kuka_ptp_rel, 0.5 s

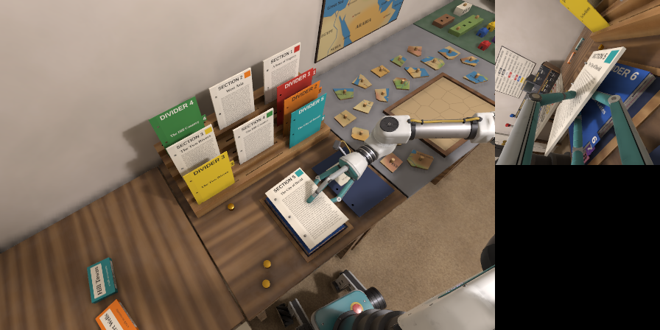R joints 53 58 -75 114 141 -44 90, 400 17 833, -17 95 -25, 9 -24 -97, 0, tips 0 -9 198, 4 4 199, -3 3 199. Torso joints 303. Base. Camera 125 276 1607, 52 -15 -84, -41 -91 -9

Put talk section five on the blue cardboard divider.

PTP_REL {A1 1.47, A2 -0.38, A3 -2.42, A4 0.55, A5 -3.72, A6 1.38, A7 3.24}
GRIP(42.2)
